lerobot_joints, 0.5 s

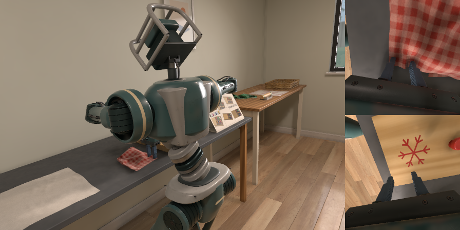R joints 86 86 -86 126 -90 90 -51, 335 -359 945, 0 0 -100, 100 1 0, 44. L joints 85 -7 -110 87 -95 71 6, 342 -111 814, 0 1 -100, 100 0 0, 35. Torso joints 382. Base. Camera -569 630 1336, 68 -69 -25, -73 -68 -8
{"right_j1.pos": 85.8, "right_j2.pos": 85.9, "right_j3.pos": -86.4, "right_j4.pos": 125.7, "right_j5.pos": -90.4, "right_j6.pos": 89.7, "right_j7.pos": -50.8, "right_grip.pos": 40, "left_j1.pos": 84.7, "left_j2.pos": -7.3, "left_j3.pos": -109.6, "left_j4.pos": 87.2, "left_j5.pos": -94.5, "left_j6.pos": 71.3, "left_j7.pos": 6.4, "left_grip.pos": 31, "t1.pos": 381.6, "forward.pos": 0.0, "left.pos": 0.0, "turn_left.pos": 0.0}

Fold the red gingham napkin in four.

{"right_j1.pos": 85.8, "right_j2.pos": 85.8, "right_j3.pos": -86.4, "right_j4.pos": 125.6, "right_j5.pos": -90.4, "right_j6.pos": 89.7, "right_j7.pos": -50.8, "right_grip.pos": 40, "left_j1.pos": 84.4, "left_j2.pos": -7.2, "left_j3.pos": -109.7, "left_j4.pos": 85.9, "left_j5.pos": -94.3, "left_j6.pos": 71.1, "left_j7.pos": 5.1, "left_grip.pos": 21, "t1.pos": 381.5, "forward.pos": 0.0, "left.pos": 0.0, "turn_left.pos": 0.0}
